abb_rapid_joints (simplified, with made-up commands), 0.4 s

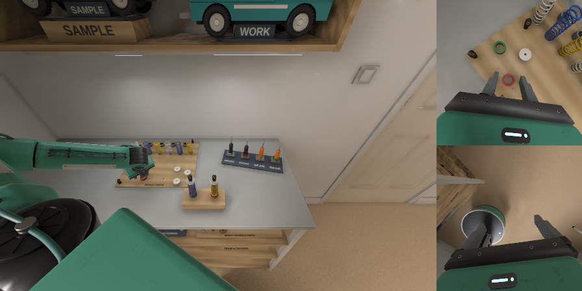R joints 12 78 -16 125 -102 94 -142, 413 -428 145, 0 0 -100, 0 -100 0, 110. L joints 78 96 -113 120 41 -70 -64, 364 611 48, 14 48 -87, 96 -29 0, 47. Torso joints 662. Base. Head 31 41. Camera 124 43 660, 64 38 -66, 51 -86 0
T_ROB_R: MoveAbsJ [11.7,77.5,-16.3,125.2,-102.4,93.5,-142.2], v10, fine, tool0;
T_ROB_R: g_MoveTo 110.0;
T_ROB_L: MoveAbsJ [78.0,95.9,-112.6,120.5,40.5,-70.2,-64.0], v10, fine, tool0;
T_ROB_L: g_MoveTo 47.3;
Set_torso [661.7];
Set_base [0.0,0.0,0.0];
Set_head [30.7,41.4];

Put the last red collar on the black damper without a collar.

T_ROB_R: MoveAbsJ [11.6,77.6,-16.2,125.2,-102.4,93.5,-142.2], v10, fine, tool0;
T_ROB_L: MoveAbsJ [76.1,93.7,-114.0,118.6,38.8,-67.9,-61.2], v60, fine, tool0;
Set_base [0.0,-0.1,0.0];
Set_head [30.5,41.4];
